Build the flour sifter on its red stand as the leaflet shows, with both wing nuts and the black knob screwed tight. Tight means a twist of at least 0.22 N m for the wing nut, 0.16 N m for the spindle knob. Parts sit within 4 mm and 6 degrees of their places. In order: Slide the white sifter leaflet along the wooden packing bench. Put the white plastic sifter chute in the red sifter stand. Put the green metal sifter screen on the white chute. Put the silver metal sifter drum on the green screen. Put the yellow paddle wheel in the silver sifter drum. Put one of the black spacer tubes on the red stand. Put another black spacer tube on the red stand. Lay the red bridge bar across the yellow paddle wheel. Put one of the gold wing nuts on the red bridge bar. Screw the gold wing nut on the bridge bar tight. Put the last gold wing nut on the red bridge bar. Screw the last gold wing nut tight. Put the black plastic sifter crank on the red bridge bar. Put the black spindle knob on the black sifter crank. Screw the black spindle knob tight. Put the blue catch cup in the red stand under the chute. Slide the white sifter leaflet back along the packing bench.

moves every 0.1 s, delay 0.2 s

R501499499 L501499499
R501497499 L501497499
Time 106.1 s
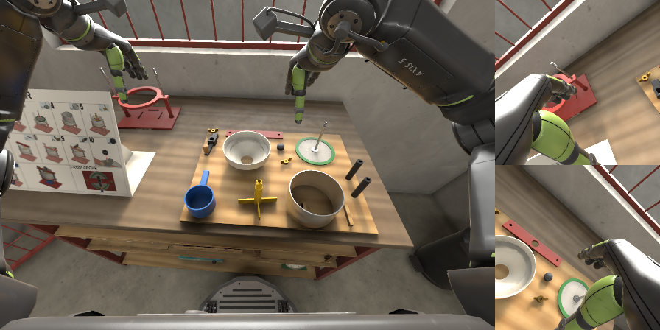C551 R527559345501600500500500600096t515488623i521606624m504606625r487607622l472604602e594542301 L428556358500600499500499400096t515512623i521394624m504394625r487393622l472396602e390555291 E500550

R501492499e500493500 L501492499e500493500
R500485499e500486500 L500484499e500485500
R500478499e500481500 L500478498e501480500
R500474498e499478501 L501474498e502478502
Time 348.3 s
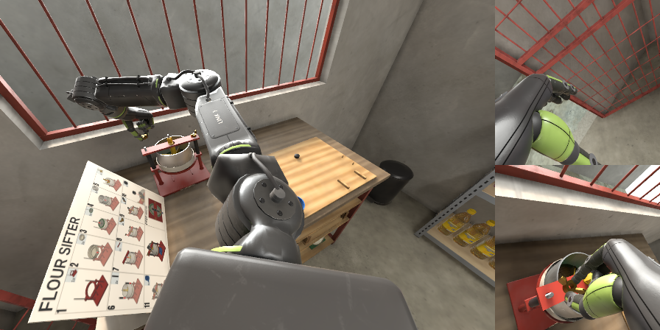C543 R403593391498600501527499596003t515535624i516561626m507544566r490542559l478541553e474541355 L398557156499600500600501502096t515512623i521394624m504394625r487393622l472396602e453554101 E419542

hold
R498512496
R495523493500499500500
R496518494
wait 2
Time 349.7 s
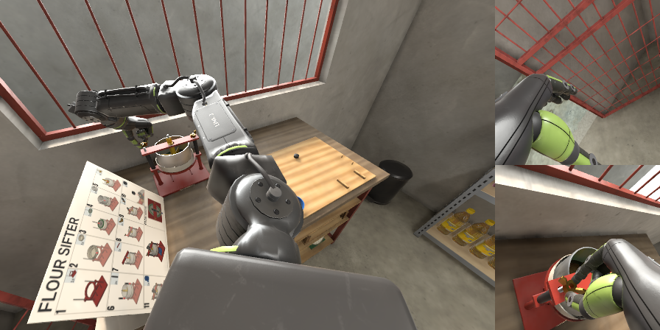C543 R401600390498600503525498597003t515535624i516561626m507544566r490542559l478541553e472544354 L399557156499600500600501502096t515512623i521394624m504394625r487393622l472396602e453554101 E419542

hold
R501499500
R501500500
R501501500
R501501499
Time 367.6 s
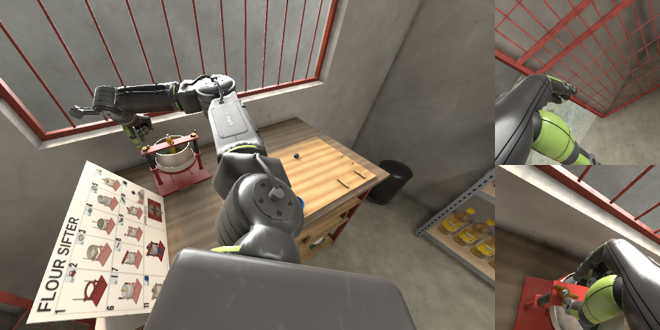C543 R400598391500600501479499598014t515526624i515567625m506543574r490540566l478539559e482545358 L398557156499600500600501502096t515512623i521394624m504394625r487393622l472396602e452554102 E419542

R501500499499479500500t500502500i500498500
R501501499499458500500t501511498i501491498m500500499r500500499
R502501500500452500500t500502500i500498500m500500501r500500501
R501501500500453500500t500512497i501489497m500500499r500500499l501500499
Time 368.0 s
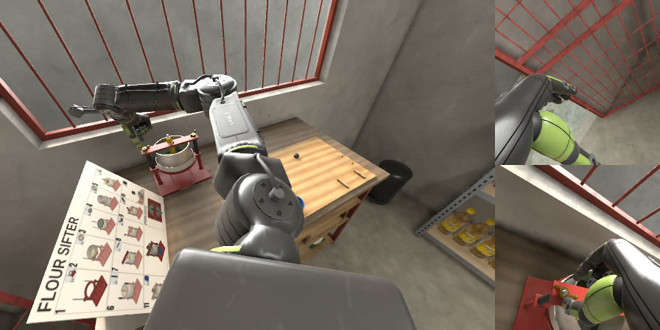C543 R400598391501600500459500591013t515527624i515566625m506543574r490540566l478539559e489547360 L399557156500600500600500502096t515512623i521394624m504394625r487393622l472396602e453554102 E419542

R501501500499456501500t500501500i499500500m500500501r500500501l501500500e513503502
R500500500499459501500t499496501i499504501
R500499500499460501500i499507502l500500501
R501501499499460501500
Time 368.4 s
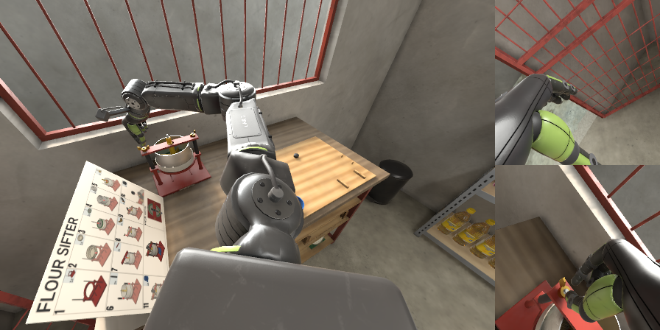C543 R400599391501600500415501552000t516536622i516558623m506543574r490540565l479539559e494549361 L398557156499600500600501502096t515512623i521394624m504394625r487393622l472396602e452554101 E419542

R500500500500460501500
R500499500500465501500
R500499499500472501500e474508495
R501500499500476500500
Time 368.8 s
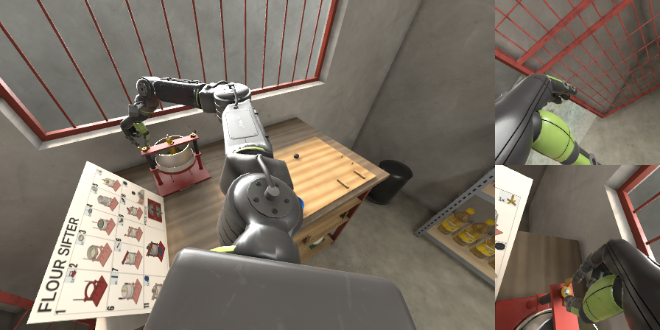C543 R399600392501600500400501497010t515529624i515565625m506543575r490540566l479539560e489550360 L398557156499600500600501502096t515512623i521394624m504394625r487393622l472396602e453554101 E419542

R502501499500477500500
R500499500500477500500
R500499501500481500500
R500499498500487500500e446502471
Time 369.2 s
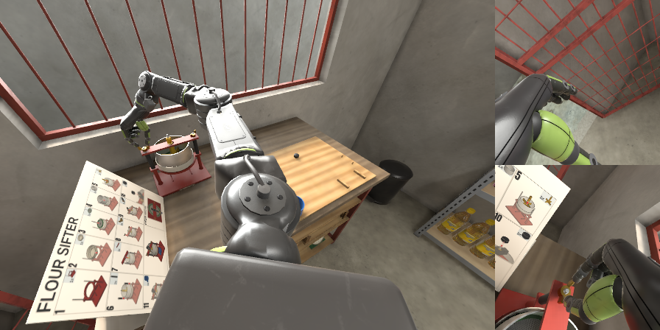C543 R399600392500600500411500455010t515529624i515565625m506543575r490540566l479539560e472553355 L398556156499600500600501502096t515512623i521394624m504394625r487393622l472396602e452554101 E419542

R502499496500493500500e461502476
Re481500487
hold
hold
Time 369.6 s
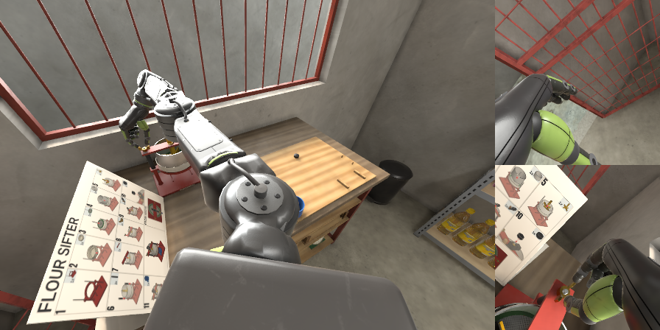C543 R399601391499600499419499441010t515529624i515565625m506543575r490540566l479539560e457554346 L399557156500600500600500502096t515512623i521394624m504394625r487393622l472396602e453554102 E419542

hold
hold
hold
hold
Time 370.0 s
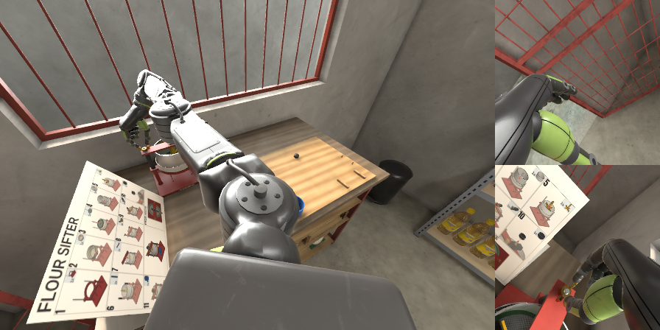C543 R399601391500600499419499441010t515529624i515565625m506543575r490540566l479539560e456553346 L399557156499600500600501502096t515512623i521394624m504394625r487393622l472396602e453554101 E419542

hold
hold
hold
hold
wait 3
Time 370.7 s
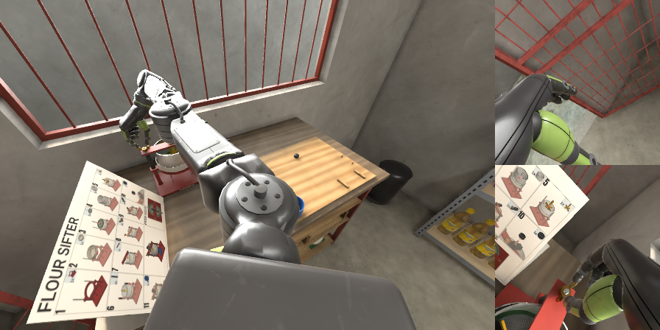C543 R400601391500600500419500441010t515529624i515565625m506543575r490540566l479539560e456553346 L399557156499600500600501502096t515512623i521394624m504394625r487393622l472396602e453554101 E419542

R501496499t501497500i500503500e512498508
R502492498e524495516
R503487498
R502484498t500499500
R500484498
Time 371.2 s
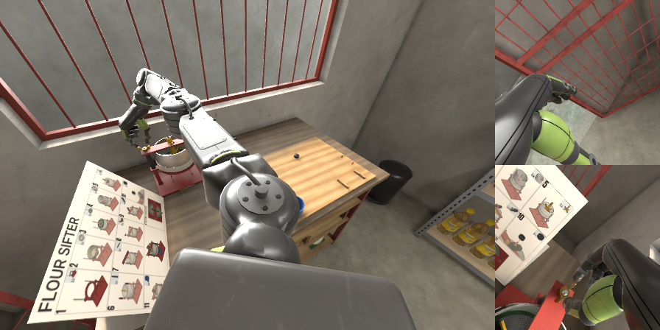C543 R400598391500600500419500441014t515526624i515567625m506543575r490540566l479539560e462552350 L399557156499600500600501502096t515512623i521394624m504394625r487393622l472396602e453554101 E419542

R500486498
R501492498
Re503499502
hold
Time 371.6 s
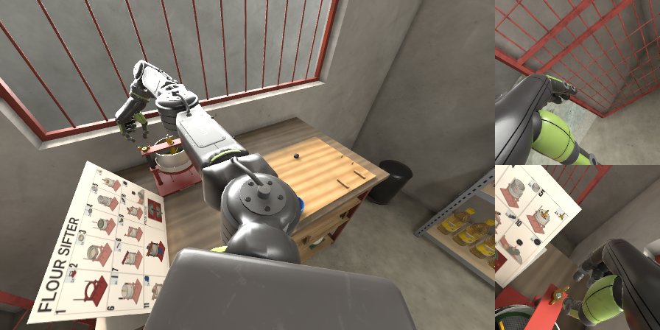C543 R400593391500600499419500441015t515526624i515567625m506543575r490540566l479539560e460549349 L399557156500600500600500502096t515512623i521394624m504394625r487393622l472396602e453554102 E419542

hold
Rt500501500
R501500498500499500500t501511498i501491498m500500498r500500499l500500499
Rt500503500i500498500m499500500l500499500
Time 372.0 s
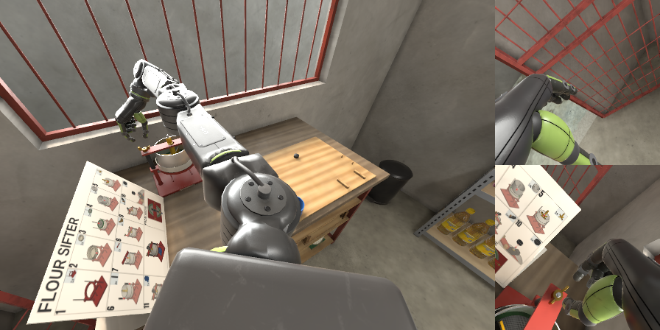C543 R400593391500600499419499441015t515526624i515567625m506543575r490540566l479539560e460549349 L399557156499600500600501502096t515512623i521394624m504394625r487393622l472396602e453554101 E419542

R501499498t501515496i502487496m500500498r500500498l500500499
Rt499497501i499503501m500500501r500500501l500500501
Rt499495501r500500501
Rt499489502i498510502
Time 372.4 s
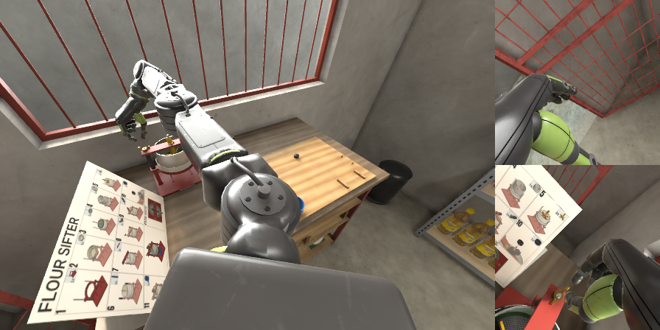C543 R400594391500600499420500440000t516537622i517558623m506543573r490540565l479539559e459550348 L399557156499600500600501502096t515512623i521394624m504394625r487393622l472396602e453554101 E419542

R502496499
R501492498
R501487497e505495504
R502485497e506494504
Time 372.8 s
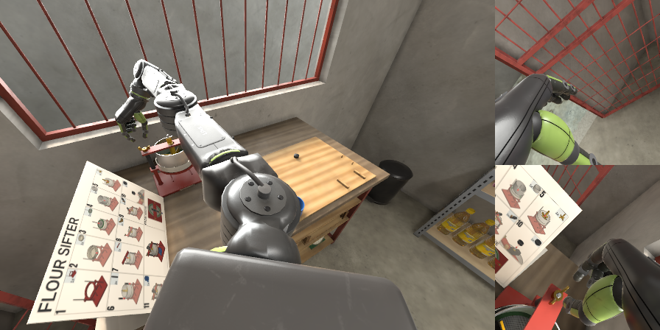C543 R400592391500600499420499440014t515526624i515568625m506543574r490540566l479539560e459549348 L399557156499600500600501502096t515512623i521394624m504394625r487393622l472396602e453554101 E419542

R503489499e502497501
Re499499498
hold
hold
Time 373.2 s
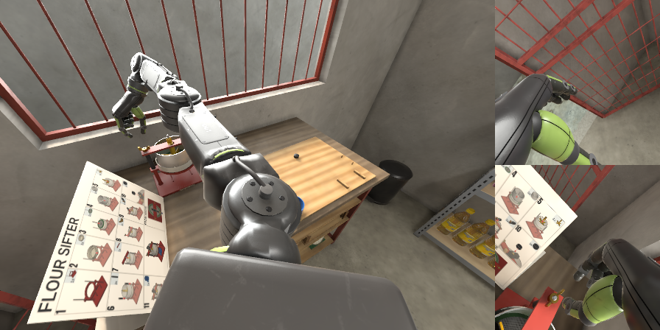C543 R400589390500600499420499440015t515526624i515568625m506543574r490540566l479539560e461547349 L399557156499600500600501502096t515512623i521394624m504394625r487393622l472396602e453554101 E419542

hold
hold
R502502499501504500500t500494500i500506500
R504504497501508500500t500490500i500509500
R507505496500509500500
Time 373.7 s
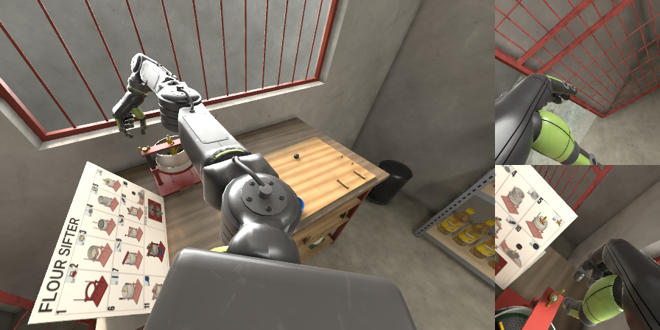C543 R400589390500600499419500441015t515526624i515568625m506543574r490540566l479539560e465548351 L399557156500600500600500502096t515512623i521394624m504394625r487393622l472396602e453554101 E419542

R505505496499509501500
R504507496500512501500
R506510495500517500500
R508511495500521500500
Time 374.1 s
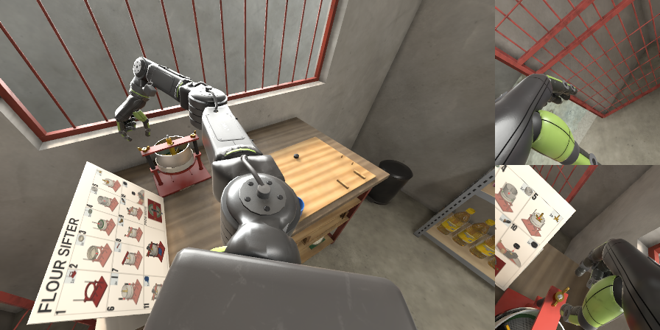C543 R401591389500600500413500450028t515517624i515577625m506543574r490540566l479539560e476551357 L399557155499600500600501502096t515512623i521394624m504394625r487393622l472396602e453554101 E419542

R509512495500522501500
R509513494500522501500
R508512494500522500500
R506511495500519500500
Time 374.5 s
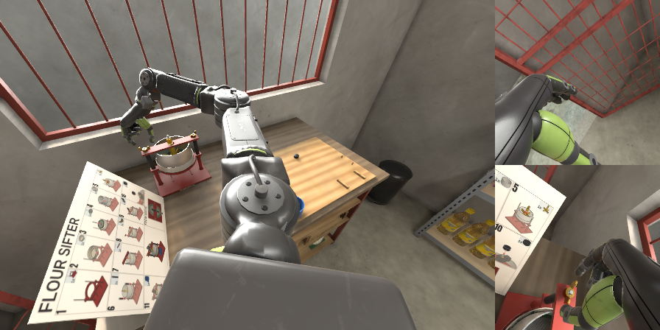C543 R404597388500600500402500481029t515516624i515577625m506543574r490540566l479539560e495554361 L398557156499600500600501502096t515512623i521394624m504394625r487393622l472396602e453554101 E419542

R504511496500512500500
R502510498500506500500
R501508499
R500506501500501500500
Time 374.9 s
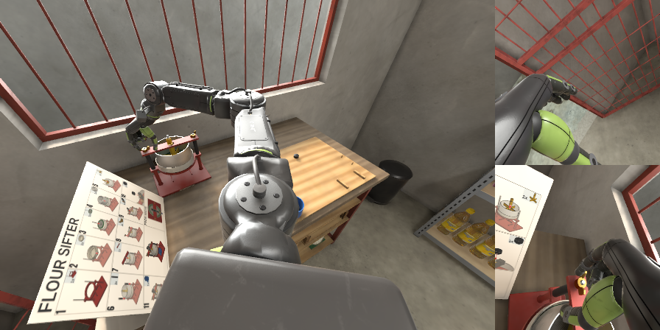C543 R406602386500600500400500503029t515516624i515577625m506543574r490540566l479539560e500555361 L398557156499600500600501502096t515512623i521394624m504394625r487393622l472396602e453554101 E419542

R495502504
R492499507
R493499510
R497499513
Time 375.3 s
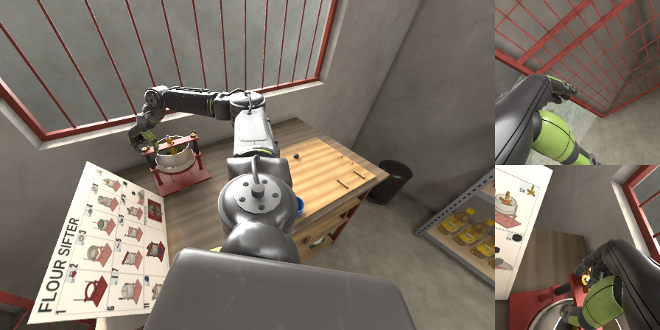C543 R404605388500600500400500506029t515516624i515577625m506543574r490540566l479539560e497555361 L398557156499600500600501502096t515512623i521394624m504394625r487393622l472396602e453554101 E419542

R501498514i499502500
R506498514i499503501
R511499512
R514500508
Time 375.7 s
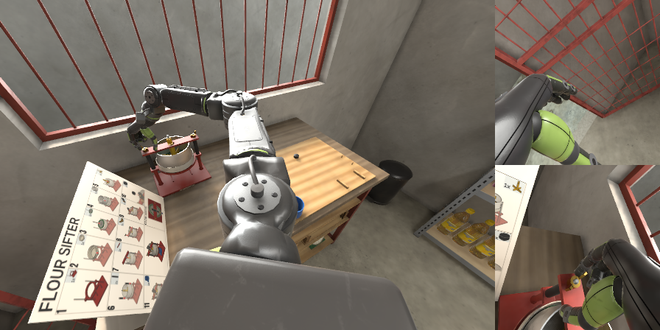C543 R403605393500600500400500506029t515516624i515577625m506543574r490540566l479539560e495556361 L398557156500600500600500502096t515512623i521394624m504394625r487393622l472396602e453554102 E419542

R516499503
R516499499i500496499
R514499494
R512499490i500494499
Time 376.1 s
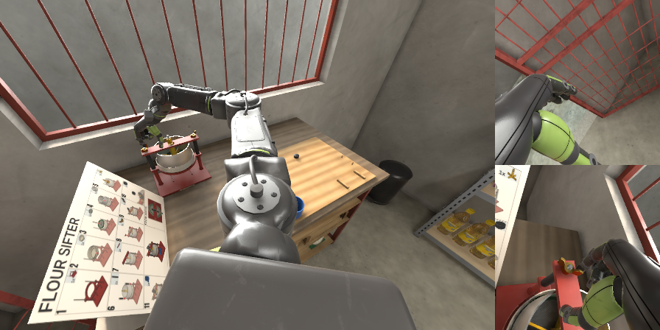C543 R409605396500600500400500506032t515516624i515582626m506543574r490540566l479539560e500556361 L399557156499600500600501502096t515512623i521394624m504394625r487393622l472396602e453554101 E419542

R509498486
R504498484i501494500
R499498484
R495499485
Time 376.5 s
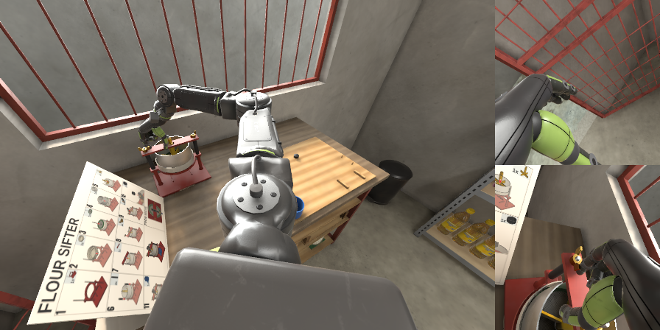C543 R413605392500600500400500506030t515516624i514578625m506543574r490540566l479539560e505555361 L398557156499600500600501502096t515512623i521394624m504394625r487393622l472396602e453554101 E419542

R491499487
R488500490i501500500
R485500494i501501500
R485500499i501503500
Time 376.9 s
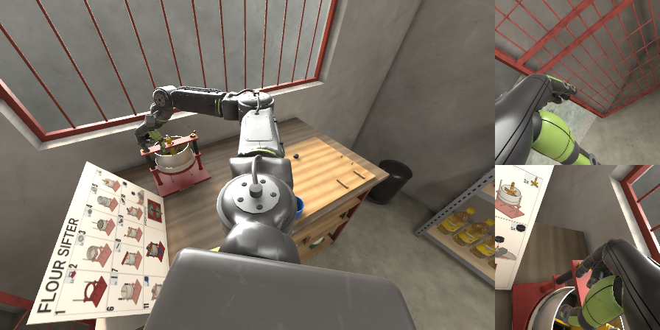C543 R410605387500600500400500506027t515516624i515573625m506543574r490540566l479539560e503555361 L398557156499600500600501502096t515512623i521394624m504394625r487393622l472396602e452554101 E419542

R486500504i501504501
R488500508i500506501
R492499511i500506501
R497496510i499506500e492497500
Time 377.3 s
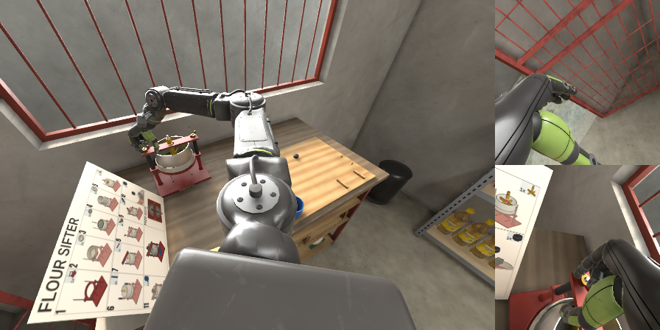C543 R404605388500600500400500506027t515516624i516573625m506543574r490540566l479539560e497556361 L398557156499600500600501502096t515512623i521394624m504394625r487393622l472396602e453554102 E419542

R499490503e497495500
R500487498501497501500t500511500i499489500
R499490498500491501500t501510499i500489499m500500499r500500499l500500499
R497494501500485500500t502525494i503475494m500500497r500500497l501500497
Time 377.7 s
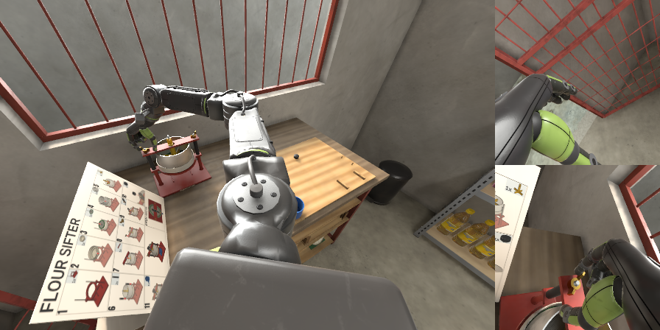C543 R403604390500600500400500505030t515516624i516579626m506543574r490540566l479539560e495555361 L398558156499600500600501502096t515512623i521394624m504394625r487393622l472396602e454554101 E419542

R495497501500482499500t504539484i506463483
R496498501500483500500t499497501i498502501m500500501r500500501l500500501
R497498500500486500500t499492504i498507504m500500502l500500502
R499498500500490500500t499490504i498508504m500500497r500500497l500500498
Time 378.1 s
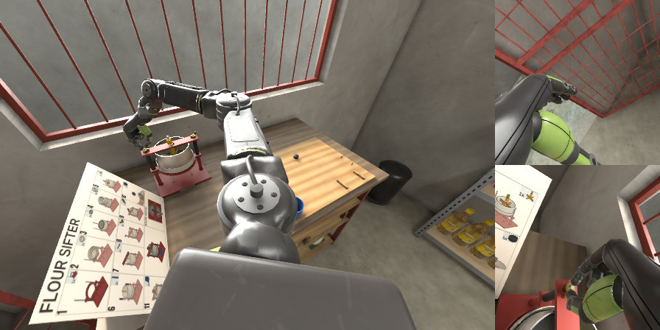C543 R401602391500600500401500486000t517542619i518552620m506543572r490540564l479539558e489556360 L398558156499600500600501502096t515512623i521394624m504394625r487393622l472396602e453554101 E419542

R500498499500495500500t500494502i499506502m500500501r500500501l500500501
Rl500500501
Rt500497501m500500502r500500502
Rm500500501
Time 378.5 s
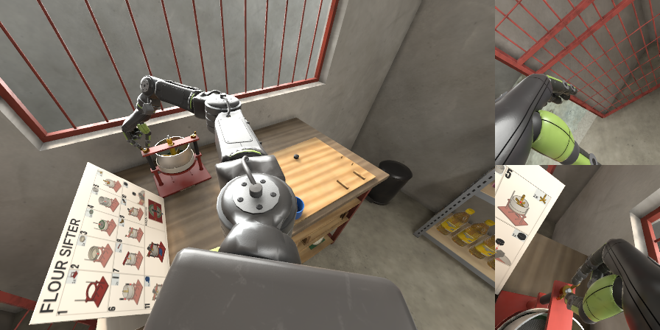C543 R400602391500600500404500471006t515532624i516561625m506543572r490540563l479539558e484556359 L399558156499600500600501502096t515512623i521394624m504394625r487393622l472396602e454554101 E419542

R500500500500495500500
R500502502500485500500
R500505502500482500500
R499506500500489500500
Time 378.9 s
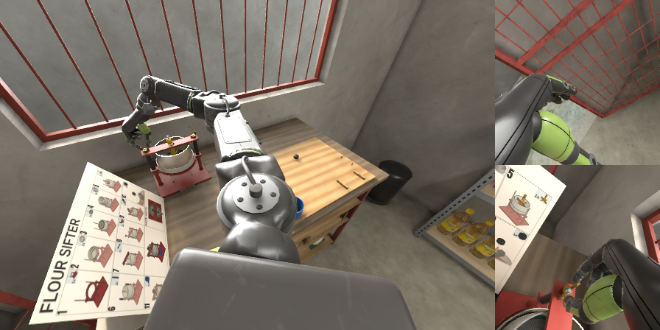C543 R400603391500600500406500466011t515528625i515565625m507543574r490540566l479539560e479556358 L398558156499600500600501502096t515512623i521394624m504394625r487393622l472396602e453554101 E419542

R501506499
R502506499
R502505499500507500500
R502502499500519500500e530498511
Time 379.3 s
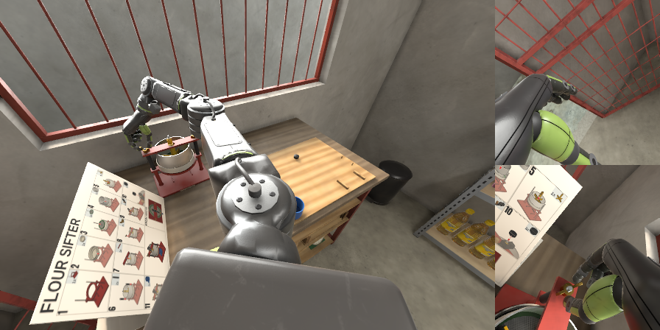C543 R400605392500600500412500453011t515528625i515565625m507543575r490540566l479539560e474557356 L399558156500600500600500502096t515512623i521394624m504394625r487393622l472396602e454554101 E419542

R502499499500528500500
R502499498500533501500
R502499499501536501500
R502499500500538500500
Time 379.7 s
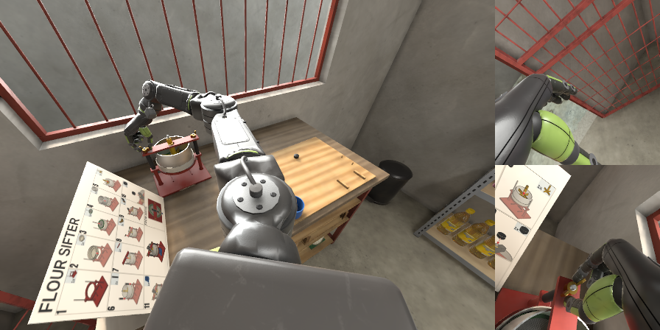C543 R400606392501600500402501481011t515528625i515565626m507543575r490540566l479539560e488556360 L399557156499600500600501502096t515512623i521394624m504394625r487393622l472396602e453554101 E419542

R501499500500538500500
R501499500500539501500
R502499500500540500500
R502499500500544500500t503501500
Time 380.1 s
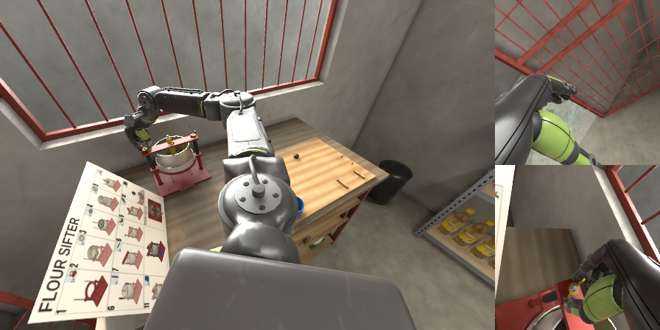C543 R400606392500600500404500529012t514528625i515566626m507543575r490540566l479539560e494555361 L398557156499600500600501502096t515512623i521394624m504394625r487393622l472396602e453554101 E419542

R502499500500546500500i499498499e482495498 Le500500501
R502499500501544500500
R501499500501542500500t505501499
R501499500500539500500t506502499
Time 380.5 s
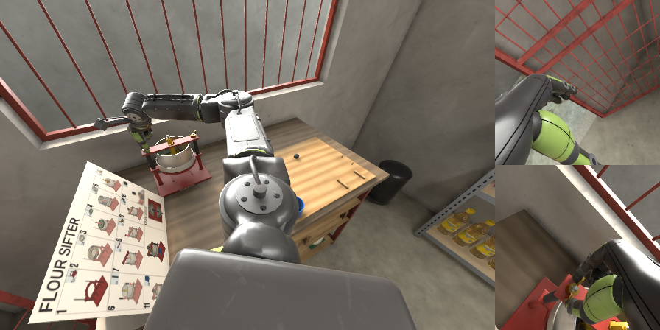C543 R400606391500600500439500579012t512528624i516566626m507543575r490540566l479539560e492555361 L398558156500600500600500502096t515512623i521394624m504394625r487393622l472396602e453554101 E419542

R501498499500535500500t507502500i498498500
R500498499500529500500t506506499i499496499m500500499e471497490
R500498499500522500500t507515497i501488496m500500497r500501498l500500498
R501498499500512499500t509524494i503480493r500500497l501500497
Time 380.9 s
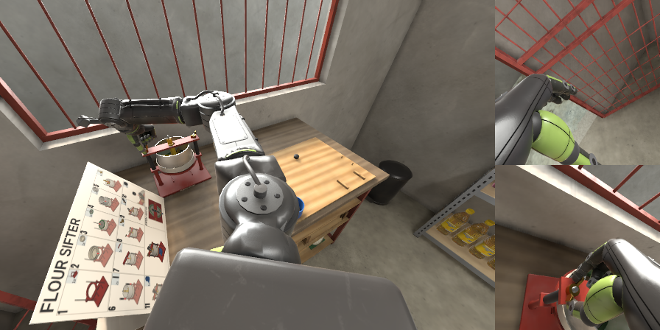C543 R400607391499600500496500600013t509527624i516565625m507543575r490540566l479539560e477554357 L399558156499600500600501502096t515512623i521394624m504394625r487393622l472396602e453554101 E419542

Rt509521495i502482494m500500497
R502498499500502500500t510517495i501486495m500500497r500500497l501501497
Rt510511498i500490497m500500497r500500497
Rt510506499i499494498m500500497l500500498
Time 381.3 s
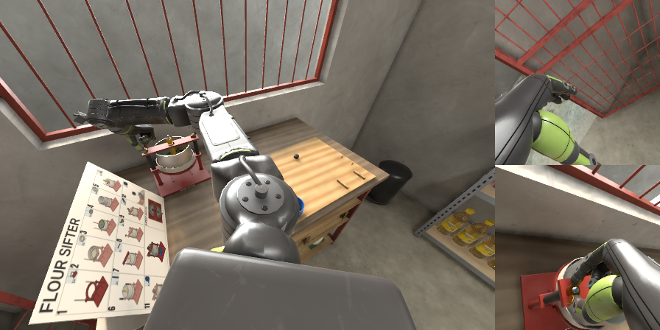C543 R400607391500600500510500600004t506534622i518561624m507543571r491540563l479539557e474553356 L399558156499600500600501502096t515512623i521394624m504394625r487393622l472396602e453554101 E419542

R501498499500503500500t509502500i498498499m500500497r499500497l500500498
R501498499500510500500t508500501i498499500m500500497l500500498
R500498498500517500500i498500500m500501498r499501499l500501499
R500498498500519500500t509499501i498501500m500501500r500502501l500501501
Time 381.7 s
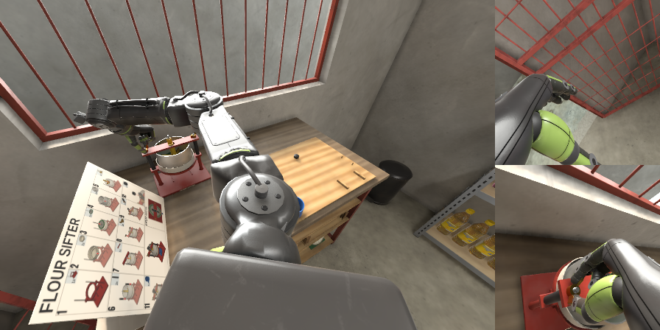C543 R400607391499600500513500599004t506533622i517561624m507544567r490540559l479540554e472553355 L399558156499600500600501502096t515512623i521394624m504394625r487393622l472396602e453554101 E419542

R501498498500515499500t511498501m500500502r500501502l500500502
R501498498500509499500i498502501m500499503r500500503
Rm500499504l501499502
Rt513498502r500500502l501499502
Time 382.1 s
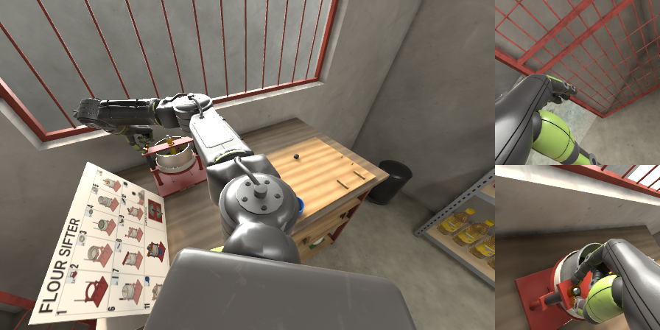C543 R400607391500600500534500594005t503533622i517561624m507544567r490541560l478540555e467554352 L399558156499600500600501502096t515512623i521394624m504394625r487393622l472396602e453554101 E419542

Ri498503500m500500502r500500502
R501498497500495500500t512498502i499503500m500500502l500500501
R501498497500479500500t511496502i498505500r500500502l500500502
R502498497500466500500t511494502i498506501m500500503r500500502e532496513
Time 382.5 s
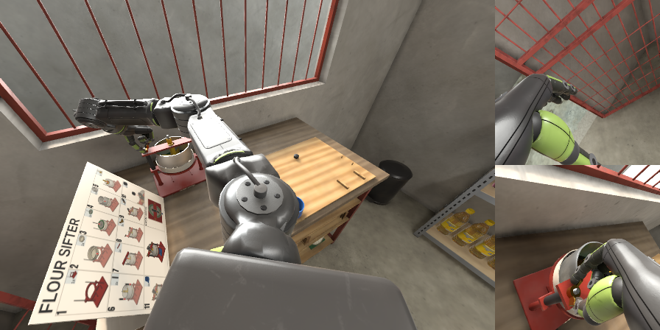C543 R399607391500600500534500594005t502532622i517561625m507543571r490541563l479539557e468554353 L399558156499600500600501502096t515512623i521394624m504394625r487393622l472396602e453554101 E419542

R503499498500462500500t509494502i498506501r500500502l500500502
R503498499500464500500t507495501i498505500
R502495500500471500500t505497501i499503500r500500501
R501492500500479500500t501499500i500501500
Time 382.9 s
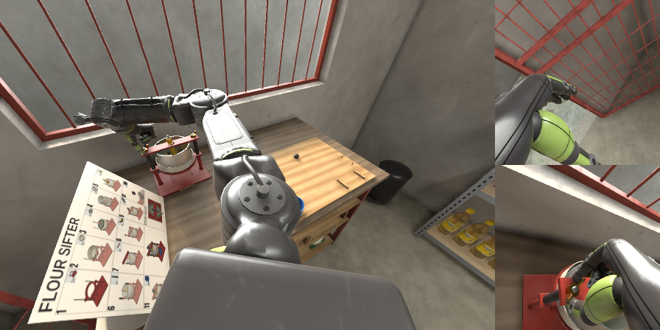C543 R400606391500600500486500599014t513527624i516567626m507543574r490540565l478539559e482553359 L399557156499600500600501502096t515512623i521394624m504394625r487393622l472396602e452554102 E419542

R501487499500489500500
R501484499
R502484499
R502488499
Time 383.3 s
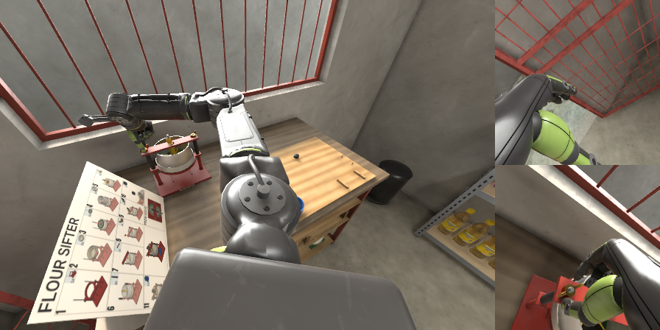C543 R400602391500600501461499592016t516525624i515569625m507543574r490540566l478539559e487553360 L398557156499600500600501502096t515512623i521394624m504394625r487393622l472396602e452554102 E419542

R501493499
hold
hold
R501499500
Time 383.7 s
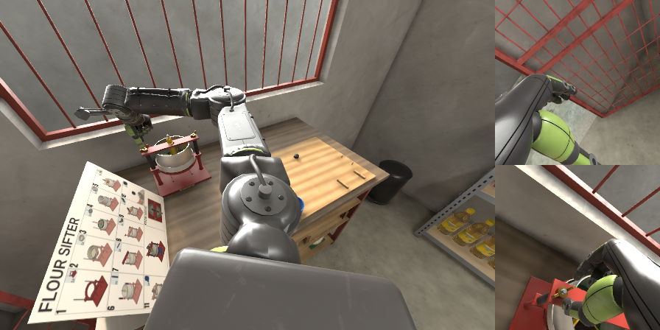C543 R400598391500600501461499592016t516525624i515569625m507543574r490540566l478539559e487552360 L398557156499600500600501502096t515512623i521394624m504394625r487393622l472396602e452554102 E419542

R502498500500501500500t500491500i500509500
R505494500500504500500
R510490501500510500500
R519486504500520500500
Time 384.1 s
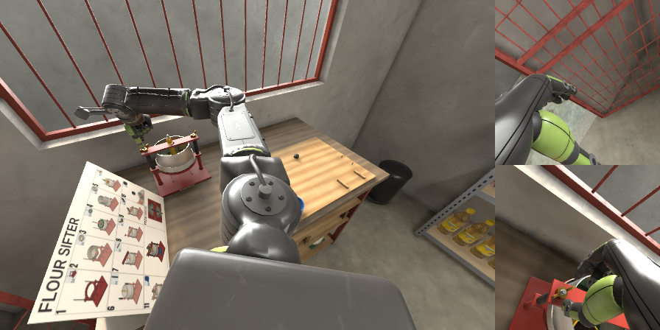C543 R401598391500600500462500593022t516521625i515573626m507543574r490540566l478539559e487552360 L398557156499600500600501502096t515512623i521394624m504394625r487393622l472396602e452554102 E419542

R526485506500528500500
R528488507500530500500
R529492507500532500500
R531495507500534500500e497496499
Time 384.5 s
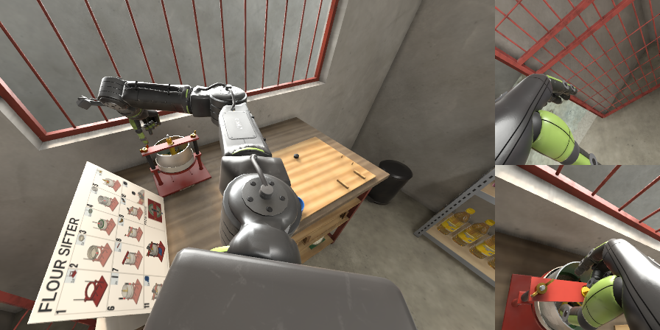C543 R410593394500600500499500600029t516516624i515578626m507543574r490540566l478539559e487551360 L398557156499600500600501502096t515512623i521394624m504394625r487393622l472396602e452554102 E419542

R533498507500536500500e498495499
R534498508500537499500 Le503498499
R531499507500534499500
R520501504500521499500
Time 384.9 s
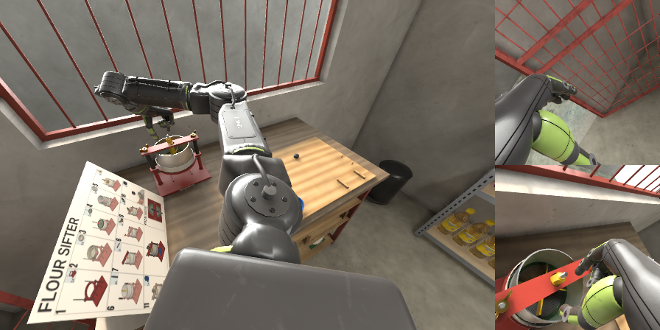C543 R424592397499600500549500587029t516516624i515578626m507543574r490540566l478539559e487549360 L398557156500600500600500502096t515512623i521394624m504394625r487393622l472396602e453554102 E419542

R509502502500509500500
R503500500500503500500
hold
hold
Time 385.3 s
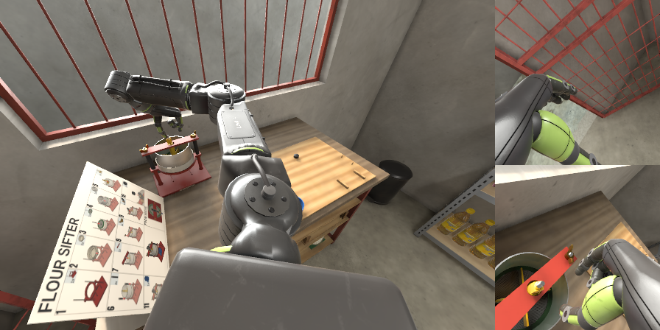C543 R429593398499600500566501575029t516516624i515578626m507543574r490540566l478539559e486550359 L398557156499600500600501502096t515512623i521394624m504394625r487393622l472396602e453554101 E419542

hold
B501501494
B502503482
B504505467
B506507454
